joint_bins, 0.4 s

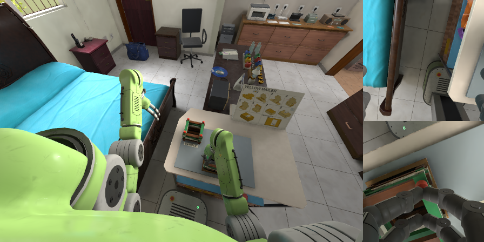R joints -23 -34 61 83 125 142 76, 369 -74 146, 0 0 -100, 32 95 1, 0, tips 18 -6 146, 18 6 145, -18 5 146, -18 -7 146. L joints 21 -16 95 36 116 152 -164, 470 347 282, 0 0 -100, 18 -98 0, 126, tips 18 74 147, 18 -74 147, -18 -74 147, -18 74 147. Torso joints 814. Base. Camera 100 22 850, 56 16 -81, 27 -96 0

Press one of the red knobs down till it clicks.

128 131 123 128 131 124 131 0 128 130 127 128 125 127 128 125 127 128 131 127 128 130 127 127 128 128 128 255 128 128 128 128 128 128 128 128 128 128 128 128 128 128 128 128
